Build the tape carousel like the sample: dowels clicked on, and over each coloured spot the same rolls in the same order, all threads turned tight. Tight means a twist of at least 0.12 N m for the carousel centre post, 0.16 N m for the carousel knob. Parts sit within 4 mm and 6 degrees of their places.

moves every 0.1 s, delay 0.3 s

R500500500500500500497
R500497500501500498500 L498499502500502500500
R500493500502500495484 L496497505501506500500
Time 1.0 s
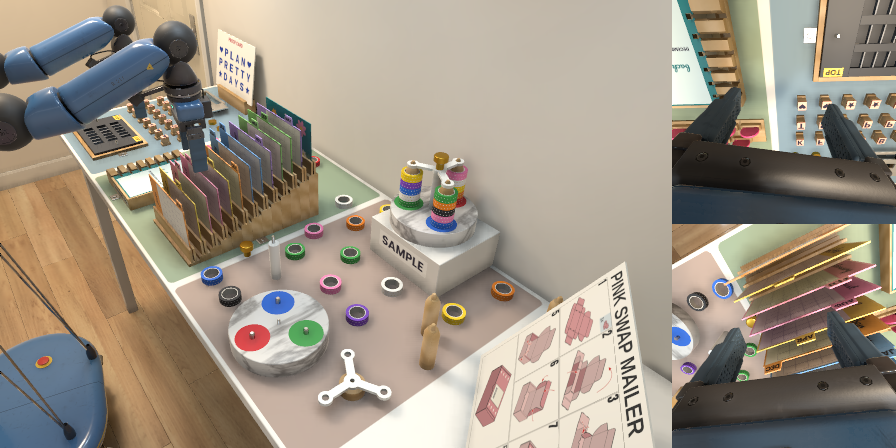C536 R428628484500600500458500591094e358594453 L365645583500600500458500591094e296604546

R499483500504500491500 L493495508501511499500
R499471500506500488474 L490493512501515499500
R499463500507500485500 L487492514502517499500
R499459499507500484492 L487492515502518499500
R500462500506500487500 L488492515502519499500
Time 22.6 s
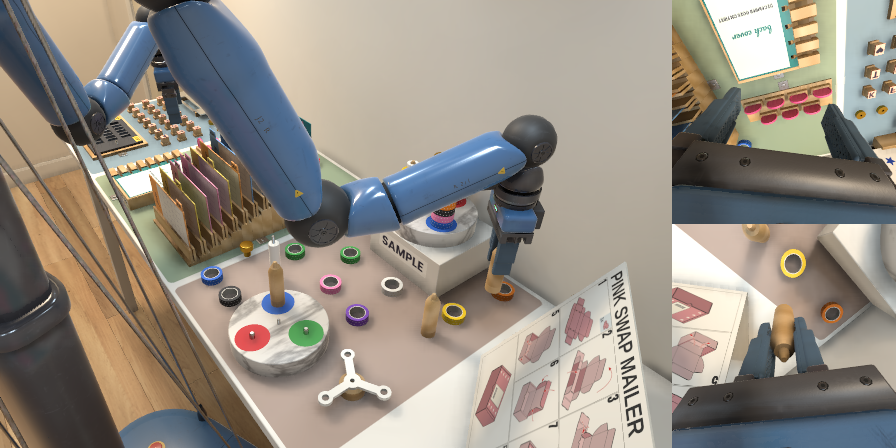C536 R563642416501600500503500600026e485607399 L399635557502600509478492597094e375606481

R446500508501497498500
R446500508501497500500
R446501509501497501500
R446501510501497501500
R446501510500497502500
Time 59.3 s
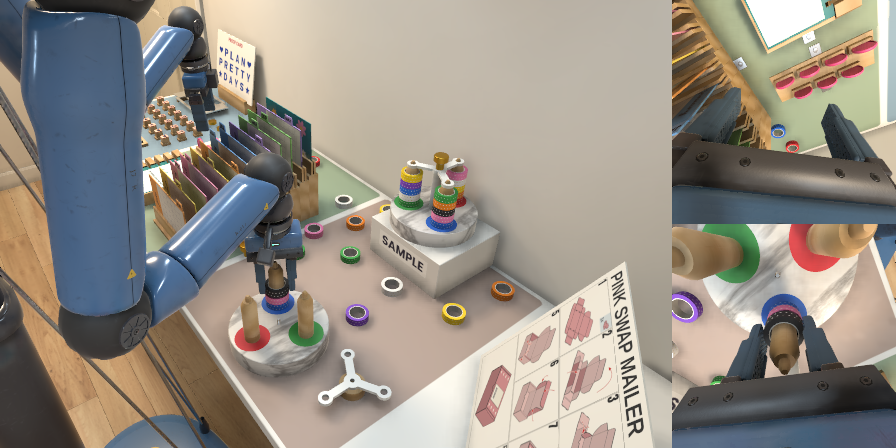C536 R473662423500600500401500483043e433609354 L420635547504600508497492600094e382606477

hold
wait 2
R500485500
R500468500
R503457499502500499500
R507454498503501498500
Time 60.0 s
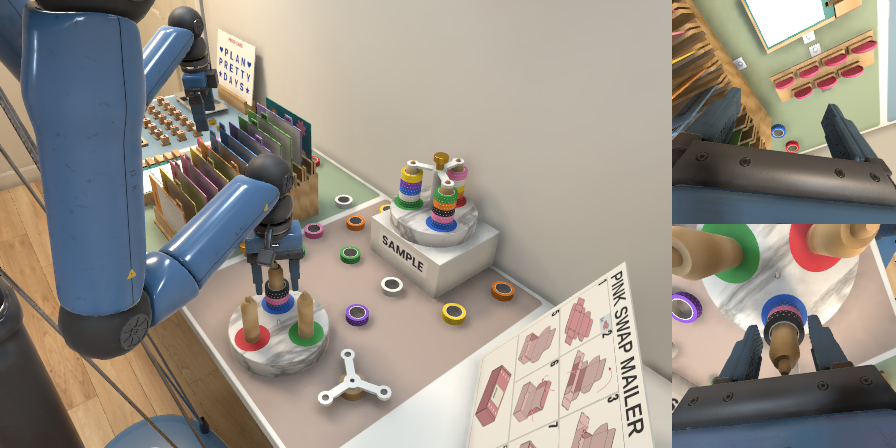C536 R473661423500600500401500483054e433609354 L420635547504600508497492600094e382606477

R518465495504504498500
R530481493504508498503
R541497491505511499500
R549508489506513499500
R552514488506513498500
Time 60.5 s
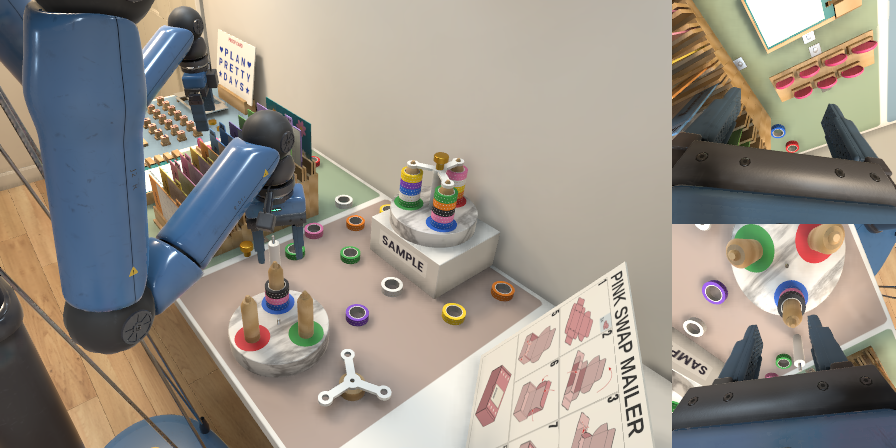C536 R479641422503600505401503488054e433610359 L420635547504600508497492600094e382606477

R553514489507513497505
R553514490508513496500
R553514492508514496500
R553515497508514496500
R554515501508514496500
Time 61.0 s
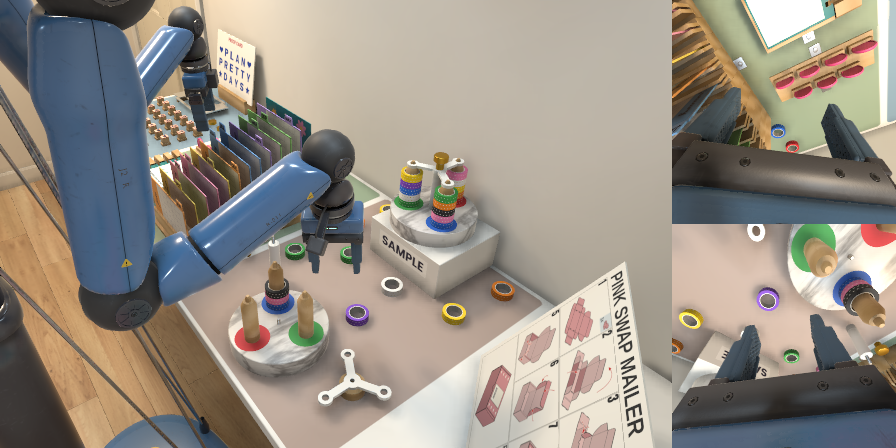C536 R506646416508598517401506512059e435611369 L420635547504600508497492600094e382606477

R554515506508514497500
R553514510508514497504
R553514515508514496500
R551514519508514496505
R549513522508514496500
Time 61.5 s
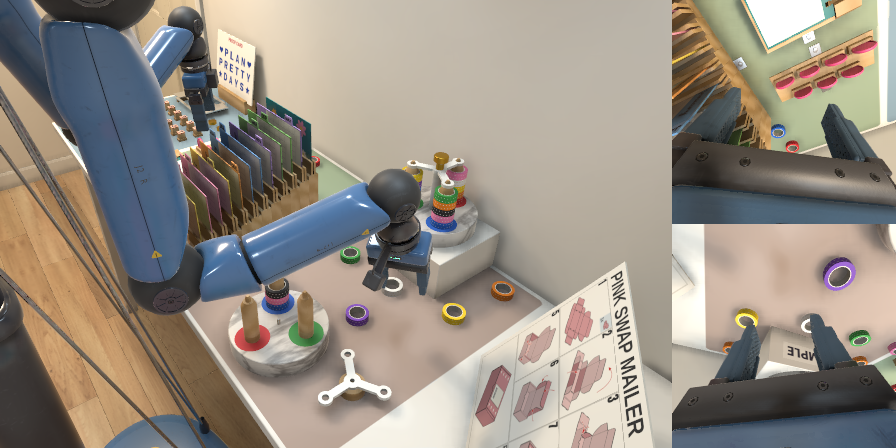C536 R535654416519594528408508539059e451611376 L420635547504600508497492600094e382606477

R548513525508513496500
R548513527508513496500
R546513527508513497500
R542512525509514497500
R535512521509514496503
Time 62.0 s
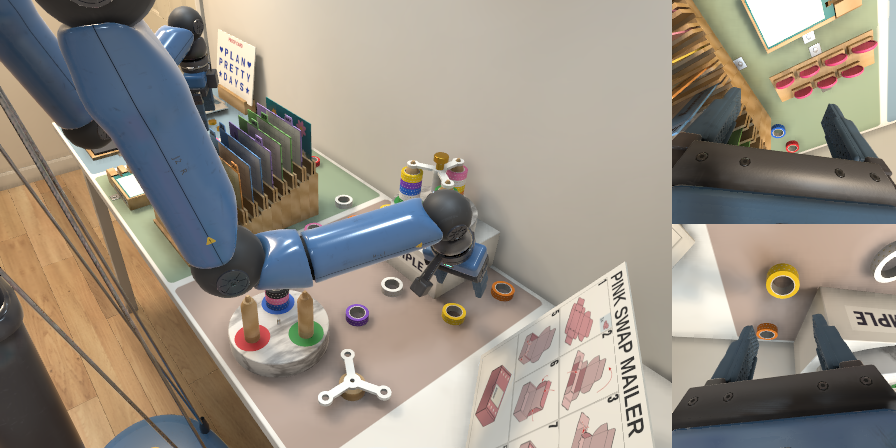C536 R563661427533588535421506562064e470608382 L420635547504600508497492600094e382606477

R528515517506509497500
R521517514
R511512509
hold
hold
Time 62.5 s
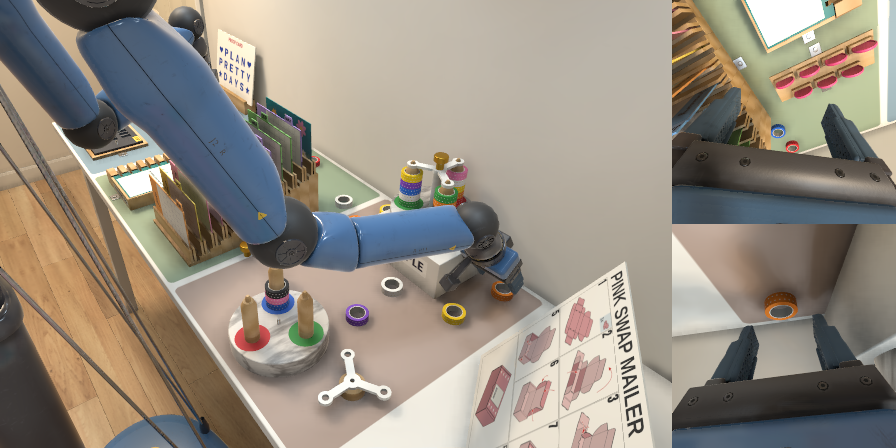C536 R584669438545581538436500577067e486601389 L420635547504600508497492600094e382606477

R499499500
hold
hold
hold
hold
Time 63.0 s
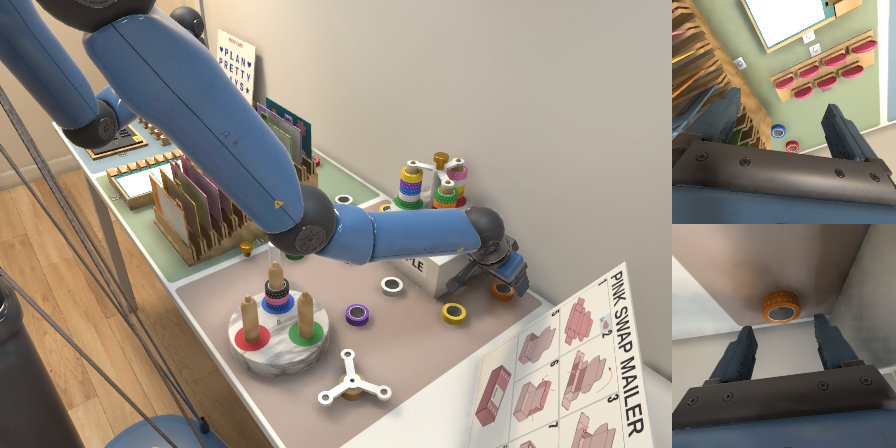C536 R585671439545581538436500577067e487600390 L420635547504600508497492600094e382606477

hold
R500508500500500500492
R500516500500500500489
R500513500
R500507500
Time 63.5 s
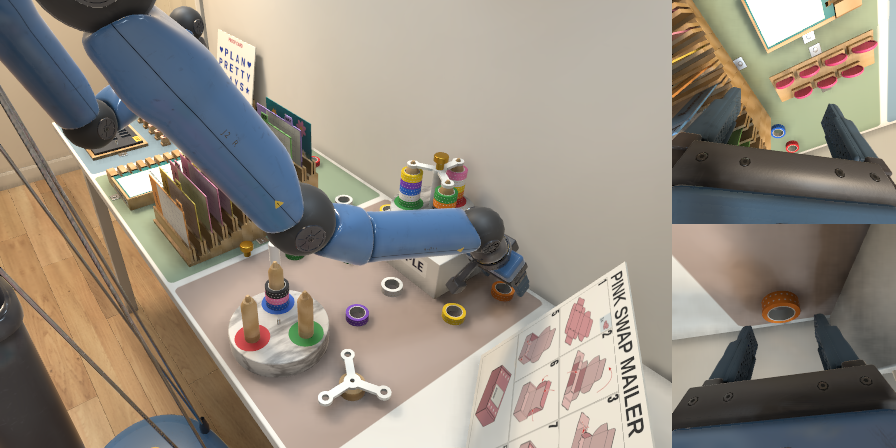C536 R585671439545581538436500577067e488599390 L420635547504600508497492600094e382606477

R500504500
hold
hold
R500499500500500500483
hold
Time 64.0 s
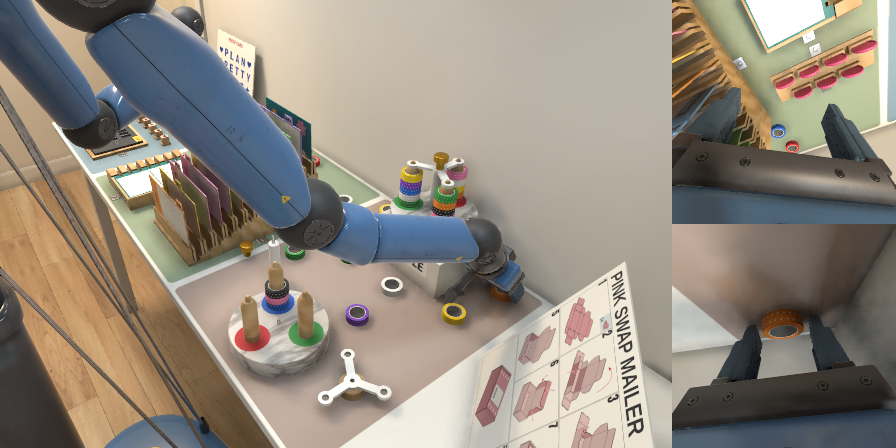C536 R585677439545581538436500577056e490598391 L420635547504600508497492600094e382606477

R500500500
hold
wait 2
R500485500
R499468500
R495456499
